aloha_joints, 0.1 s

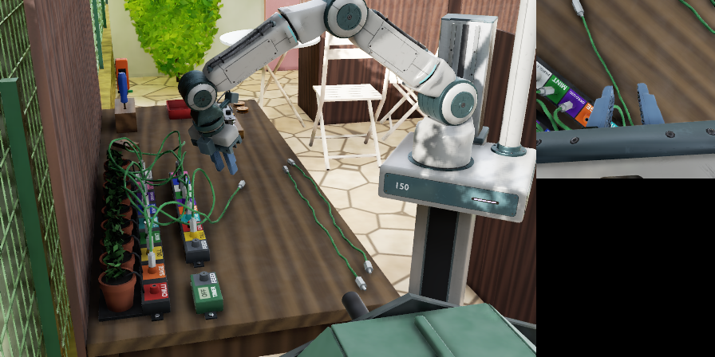R joints 42 48 -6 74 -10 77 -36, 409 -433 143, -39 6 -92, 13 99 1, 29. Torso joints 562. Base. Camera 1598 255 699, -83 -40 -39, -44 90 0
[0.735, 0.838, -0.109, 1.289, -0.170, 1.348, -0.624, 0.26, 0.562, 0.000, 0.000, 0.000]

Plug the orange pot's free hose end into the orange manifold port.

[0.726, 0.893, -0.157, 1.287, -0.300, 1.395, -0.713, 0.26, 0.562, 0.000, 0.000, 0.000]
